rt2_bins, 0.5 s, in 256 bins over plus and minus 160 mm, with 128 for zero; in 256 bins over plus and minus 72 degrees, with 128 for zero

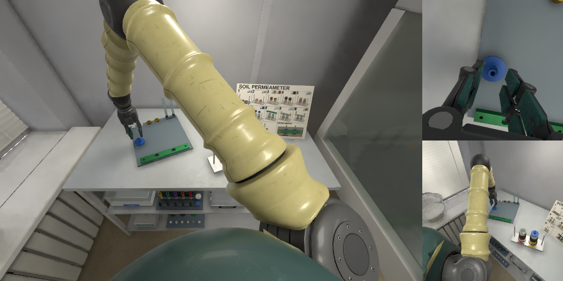R 881 -150 95, 0 1 -100, -31 -95 -1, 36. Head -39 45. Camera 113 -51 706, 55 -44 -71, -63 -78 0

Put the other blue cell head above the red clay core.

0 128 128 102 128 128 128 172 128 128
